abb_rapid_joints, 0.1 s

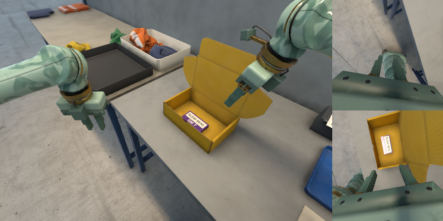R joints 95 53 -73 115 124 -107 55, 473 -199 237, 22 20 -96, 66 -75 0, 64. L joints 84 49 -76 112 125 -119 102, 446 221 139, 0 -1 -100, 0 -100 1, 28. Torso joints 338. Base. Head 0 46. Camera 147 0 515, 70 0 -72, 0 -100 0
T_ROB_R: MoveAbsJ [95.5,53.1,-73.1,115.1,124.2,-107.3,54.7], vmax, fine, tool0;
T_ROB_R: g_MoveTo 63.5;
T_ROB_L: MoveAbsJ [84.3,49.3,-76.1,112.3,124.9,-119.4,102.4], vmax, fine, tool0;
T_ROB_L: g_MoveTo 28.5;
Set_torso [337.8];
Set_base [0.0,0.0,0.0];
Set_head [-0.1,45.8];

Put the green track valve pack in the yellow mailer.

T_ROB_R: MoveAbsJ [91.6,69.6,-66.5,123.5,125.9,-100.2,45.1], vmax, fine, tool0;
T_ROB_L: MoveAbsJ [84.4,49.3,-76.2,112.3,124.9,-119.5,102.4], vmax, fine, tool0;
